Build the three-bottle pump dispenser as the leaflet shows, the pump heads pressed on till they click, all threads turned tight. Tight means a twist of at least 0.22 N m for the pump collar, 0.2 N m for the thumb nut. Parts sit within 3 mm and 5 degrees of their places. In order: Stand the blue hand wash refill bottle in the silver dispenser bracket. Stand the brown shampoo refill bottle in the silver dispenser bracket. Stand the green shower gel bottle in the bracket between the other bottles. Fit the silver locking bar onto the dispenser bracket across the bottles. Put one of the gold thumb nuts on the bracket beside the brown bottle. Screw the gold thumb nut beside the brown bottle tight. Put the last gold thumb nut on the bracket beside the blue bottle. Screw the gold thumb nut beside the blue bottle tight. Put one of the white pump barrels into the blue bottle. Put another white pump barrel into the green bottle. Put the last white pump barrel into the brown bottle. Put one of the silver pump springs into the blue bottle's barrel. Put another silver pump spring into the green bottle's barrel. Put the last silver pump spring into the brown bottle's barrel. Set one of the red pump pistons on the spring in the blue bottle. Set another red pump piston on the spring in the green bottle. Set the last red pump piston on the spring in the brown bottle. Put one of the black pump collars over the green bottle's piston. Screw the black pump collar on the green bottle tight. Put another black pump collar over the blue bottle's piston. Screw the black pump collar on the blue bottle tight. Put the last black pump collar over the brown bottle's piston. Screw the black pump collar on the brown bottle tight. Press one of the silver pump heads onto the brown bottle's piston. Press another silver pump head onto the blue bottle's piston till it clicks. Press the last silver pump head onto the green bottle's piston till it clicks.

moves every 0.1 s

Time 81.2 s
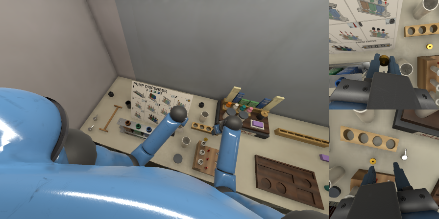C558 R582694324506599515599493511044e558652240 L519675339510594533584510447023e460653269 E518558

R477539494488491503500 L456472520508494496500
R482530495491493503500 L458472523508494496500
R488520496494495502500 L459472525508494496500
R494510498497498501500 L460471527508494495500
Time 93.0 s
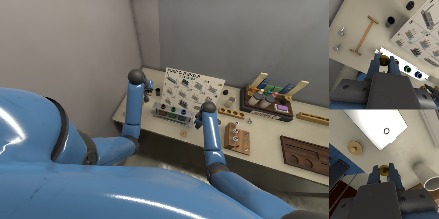C558 R558699341500600500574500567025e556647261 L476660381510593536599487508023e458647293 E518558

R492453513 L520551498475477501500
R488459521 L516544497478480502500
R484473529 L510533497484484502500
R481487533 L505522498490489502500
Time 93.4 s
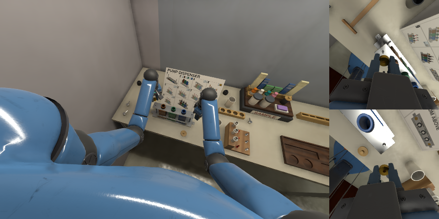C558 R553682349500600500574500567020e554642272 L483679380501600505591498541023e463643303 E518558

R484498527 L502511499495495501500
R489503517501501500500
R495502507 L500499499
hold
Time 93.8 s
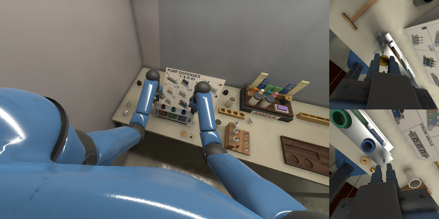C558 R548682358500600500575500566014e553638279 L484682379500600500589500545023e464642304 E518558

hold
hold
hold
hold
